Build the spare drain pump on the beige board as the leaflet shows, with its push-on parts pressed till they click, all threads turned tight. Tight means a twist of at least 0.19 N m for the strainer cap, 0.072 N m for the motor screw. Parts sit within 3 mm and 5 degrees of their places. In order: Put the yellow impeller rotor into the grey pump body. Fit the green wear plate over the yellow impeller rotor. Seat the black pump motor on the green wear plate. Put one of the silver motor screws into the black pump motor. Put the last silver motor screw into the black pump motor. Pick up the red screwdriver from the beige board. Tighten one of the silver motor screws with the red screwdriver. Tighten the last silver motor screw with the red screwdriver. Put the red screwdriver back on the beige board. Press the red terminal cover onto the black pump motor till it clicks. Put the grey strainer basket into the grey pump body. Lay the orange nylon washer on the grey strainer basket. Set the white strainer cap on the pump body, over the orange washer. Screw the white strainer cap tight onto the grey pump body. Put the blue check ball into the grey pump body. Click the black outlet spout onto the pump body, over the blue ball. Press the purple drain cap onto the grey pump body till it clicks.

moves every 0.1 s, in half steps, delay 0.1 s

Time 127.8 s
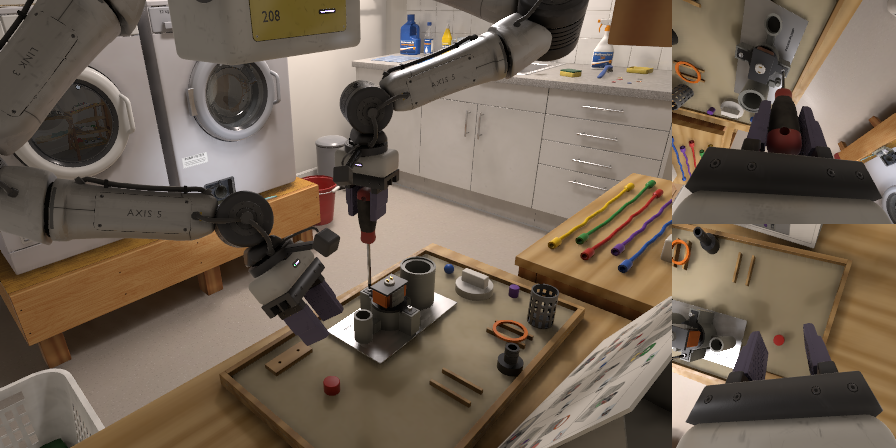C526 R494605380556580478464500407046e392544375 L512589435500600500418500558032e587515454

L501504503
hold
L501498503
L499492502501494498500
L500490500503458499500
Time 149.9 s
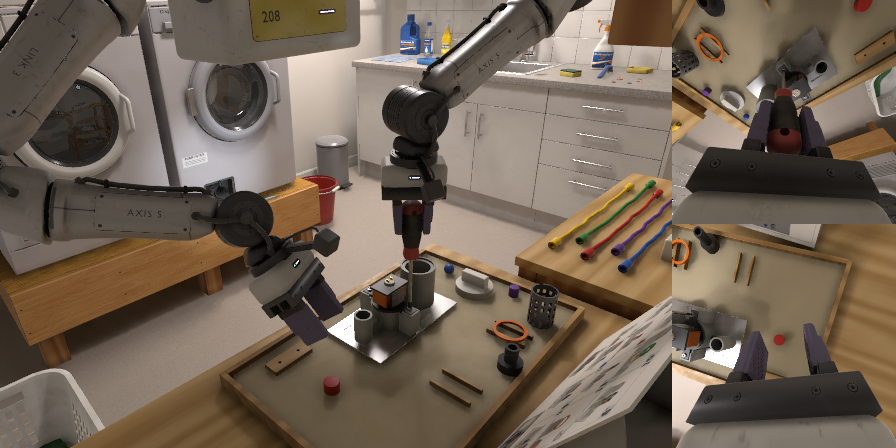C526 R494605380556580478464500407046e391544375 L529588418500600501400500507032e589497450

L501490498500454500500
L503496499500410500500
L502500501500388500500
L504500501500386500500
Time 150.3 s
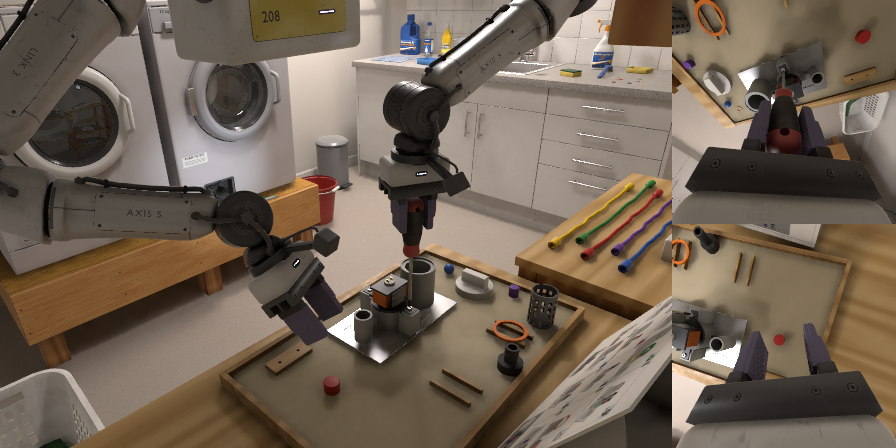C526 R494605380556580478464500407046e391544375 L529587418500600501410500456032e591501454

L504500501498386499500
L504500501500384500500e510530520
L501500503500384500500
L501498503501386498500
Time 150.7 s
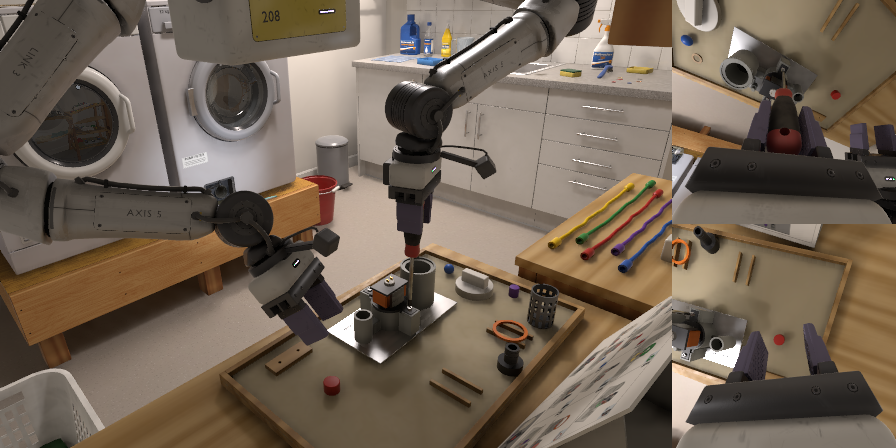C526 R494605380556580478464500407046e391544375 L530587418500600500473500404032e593508458

L501500504501386498500
L501500503500384500500
L499500504500384500500
L499500504500384500500e500540523
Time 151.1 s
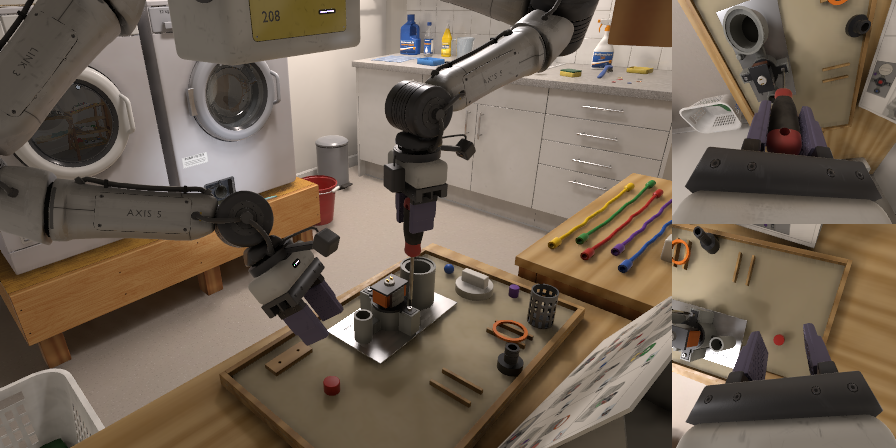C526 R494605380556580478464500407046e391544375 L530587419500600501553500415032e594517464

L499500504500384500500
L499500502500386500500
L497502503500386500500e493542521
L497500501501384498500
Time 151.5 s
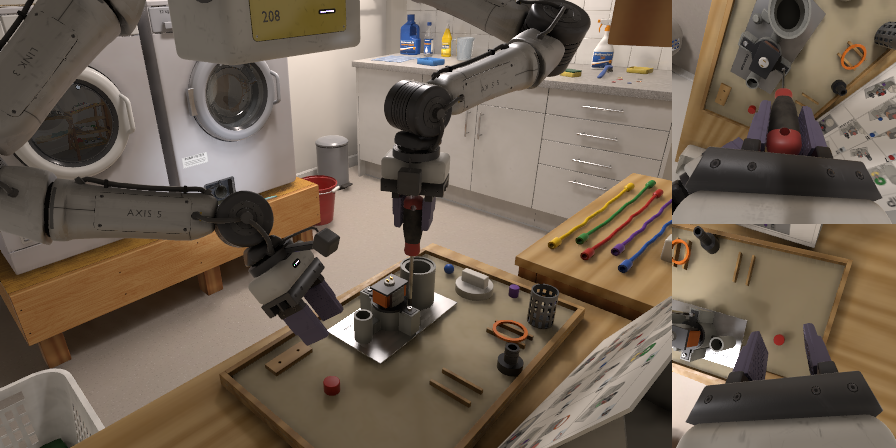C526 R494605380556580478464500407046e391544375 L529587420500600500598501483032e593526469

L496500501501384498500
L496500501500386500500
L496500501498386499500e486542522
L498500499498384499500
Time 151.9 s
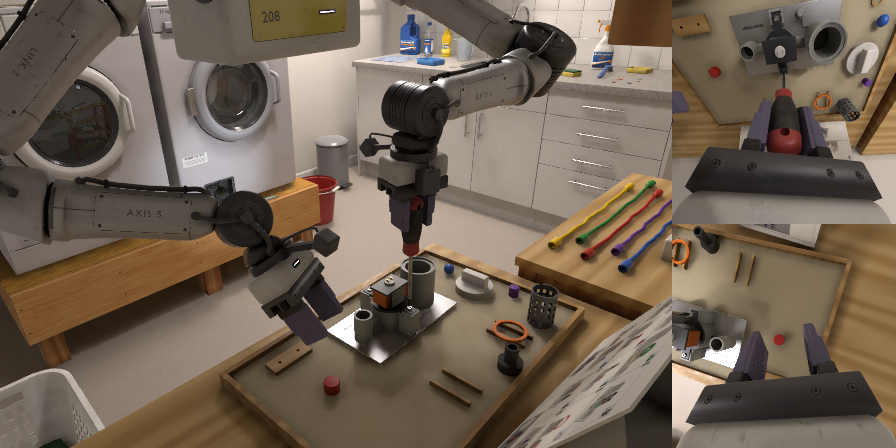C526 R494605380556580478464500407046e391544375 L529587420500600501585500553032e591533472

L497500497500384500500
L497502497502390501500e477544517
L499508497501420498500
L500512500501462498500
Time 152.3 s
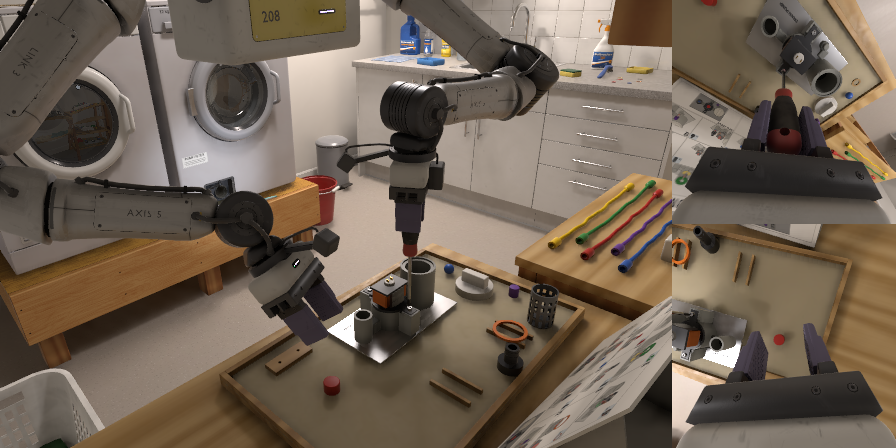C526 R494605380556580478464500407046e391544375 L528587419500600501516499599032e586544477

L499510502500526500500
L501504503500582500500e518466485
L503504503499610502500
L503504503500618500500
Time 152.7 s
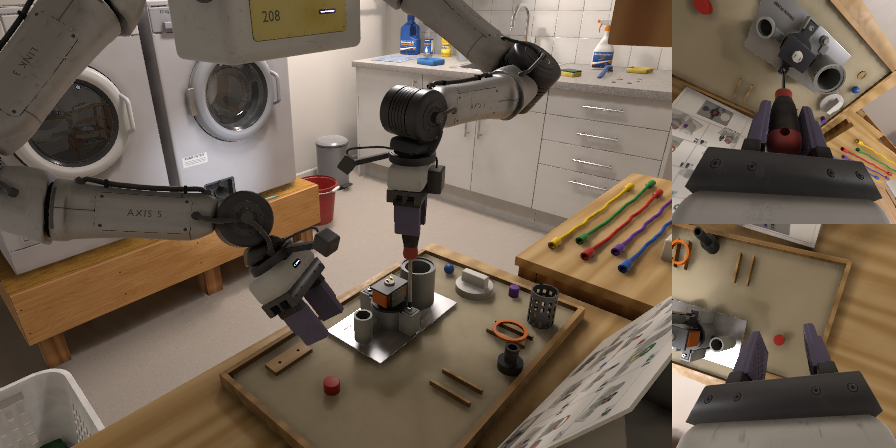C526 R494605380556580478464500407046e392544375 L528588420500600500556500583032e588539475

L502504501500618500500e520454475
L502504501500616500500
L504504501500616500500e515452476
L502504501498618499500
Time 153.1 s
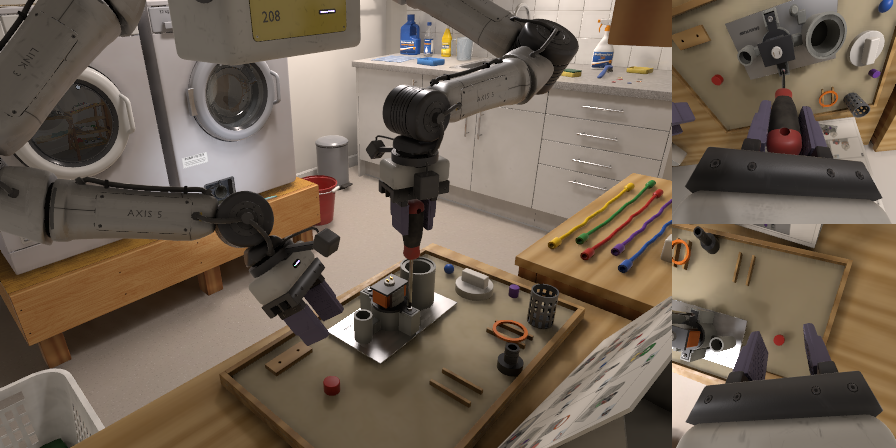C526 R494605380556580478464500407046e391544375 L529588420500600501599500514032e592529470

L503504499500618500500
L503504499500616500500e506454472
L501504498498616499500
L501504498498616499500
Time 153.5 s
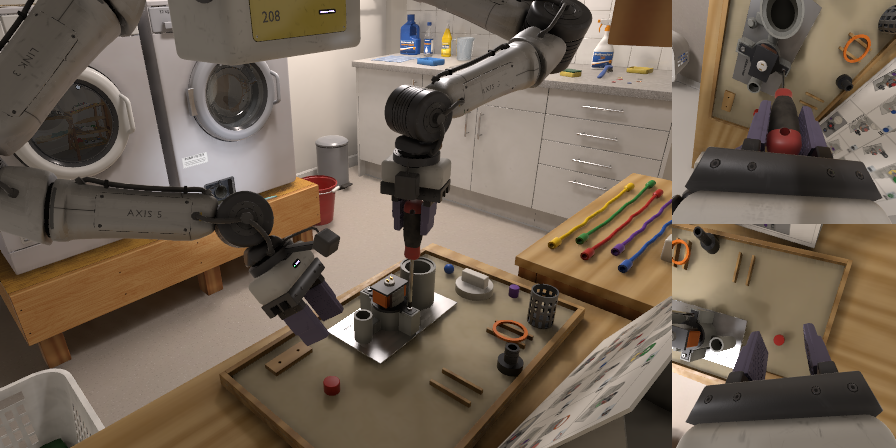C526 R494605380556580478464500407046e391544375 L530588420499600501576501436032e594520465

L501504496498618499500
L499504496500618500500e495458473
L499504496498616499500
L499504497498616499500
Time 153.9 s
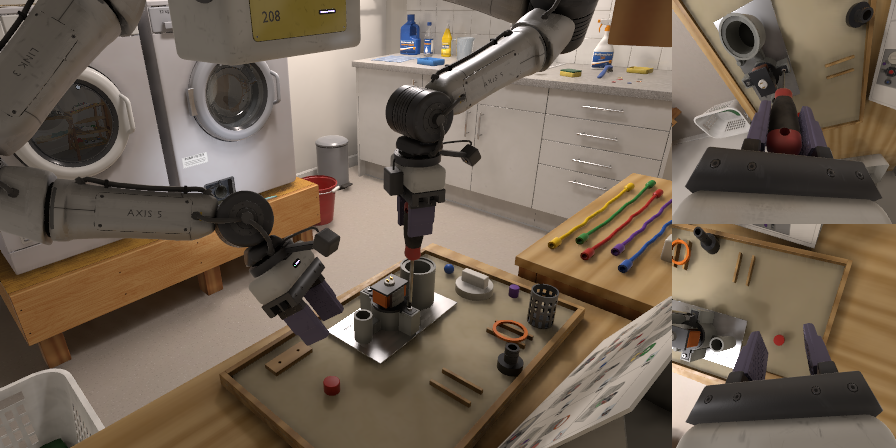C526 R494605380556580478464500407046e392544375 L530588419500600501503501400032e593511460

L499504497497616501500
L497504497498616499500e489460473
L497504497498616499500
L496504499500618500500
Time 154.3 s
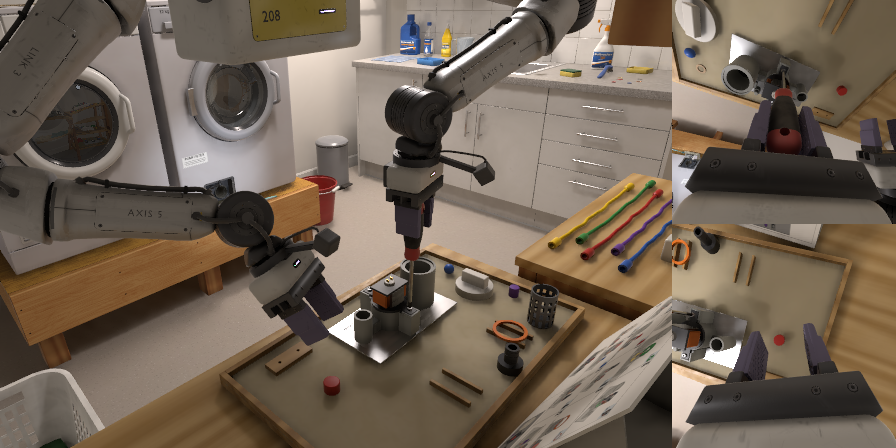C526 R494605380556580478464500407046e392544375 L529588418500600501428501431032e591503454

L496504499497618501500
L496504501497608501500
L498504499498570499500
L498504499
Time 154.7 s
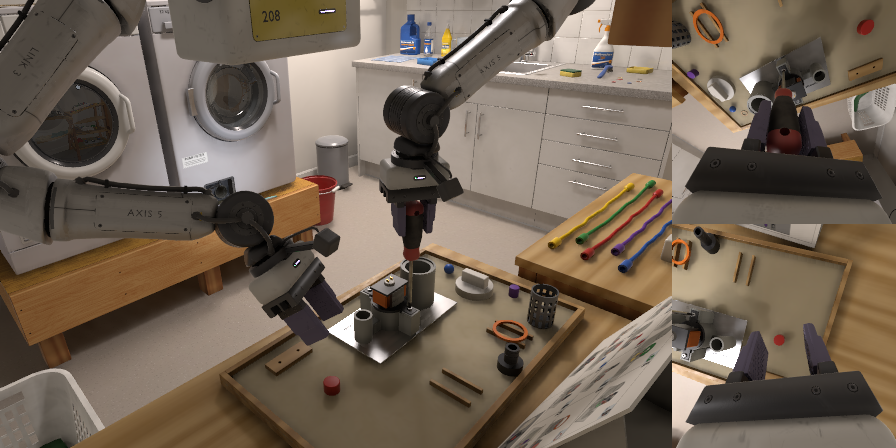C526 R494605380556580478464500407046e392544375 L529588418500600501400500495032e589497451

hold
hold
L500498500
L500492500499494502500
L503490499499454502500e504502506
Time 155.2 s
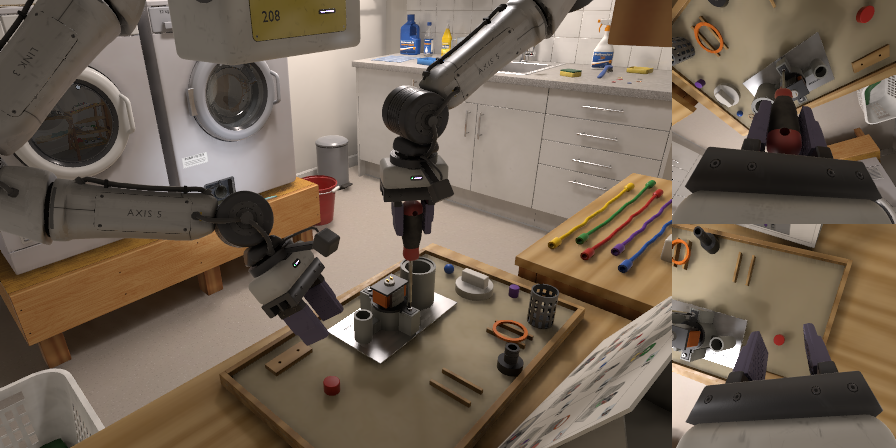C526 R494605380556580478464500407046e391544375 L529588418500600500400500496032e589497451

L503494499500410500500
L502498501500388500500
L504500501500386500500
L504500501500386500500
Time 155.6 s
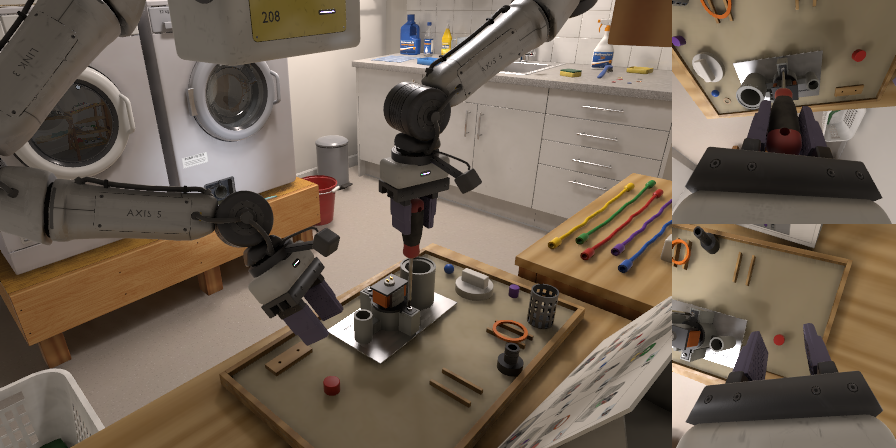C526 R494605380556580478464500407046e391544375 L529587418500600500416500446032e591500453

L504500501501386498500
L501500503501386498500e508534520
L501500503500384500500
L501500504500384500500
